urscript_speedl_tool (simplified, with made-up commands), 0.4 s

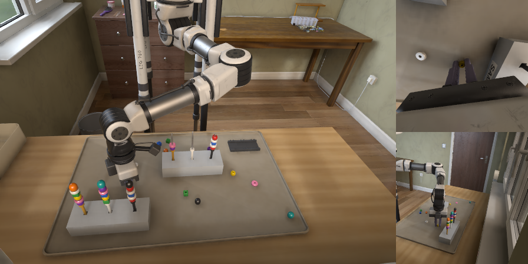R -174 566 431, 0 100 0, 44 0 -90, 14. Base. Camera 1366, 3 63 77, 100 -5 0

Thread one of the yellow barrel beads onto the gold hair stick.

speedl(in_tool([0.045, -0.004, -0.091, 0.02, 0.01, -0.31]), a=5)
rq_move(255)
set_base([0.000, 0.000, 0.000])
